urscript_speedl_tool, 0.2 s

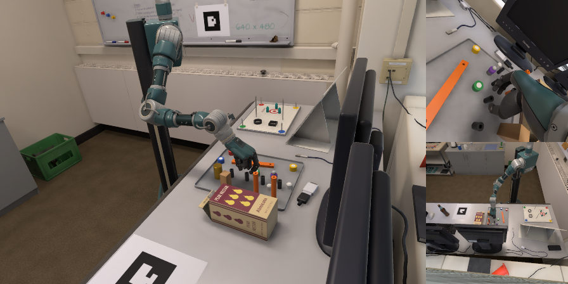R 66 624 877, 1 100 -1, 89 -1 -46, 30, tips 15 24 124, 24 69 125, 6 69 125, -10 40 66, -21 39 60. Base. Camera 1420, -5 49 87, 99 10 0

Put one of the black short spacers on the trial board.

speedl(in_tool([-0.003, -0.004, 0.050, 0.02, -0.01, 0.02]), a=5)
rq_move(198)
set_thumb([-0.001, 0.026, 0.000])
set_index([0.000, -0.028, -0.001])
set_middle([0.000, -0.022, 0.000])
set_ring([0.000, 0.000, 0.000])
set_little([0.000, 0.000, 0.000])
set_base([0.000, 0.000, 0.00])
